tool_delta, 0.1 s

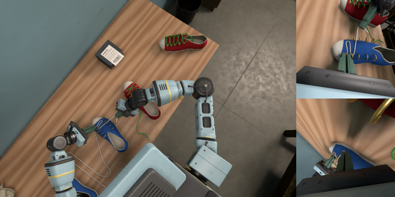R -154 1106 113, -60 72 -34, 80 53 -28, 2. L -291 1114 45, 59 72 37, 69 -21 -70, 3. Base. Camera 1175, 1 98 19, 100 -1 0

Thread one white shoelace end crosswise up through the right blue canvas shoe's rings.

R503503506500500501499 L500500499500500500497
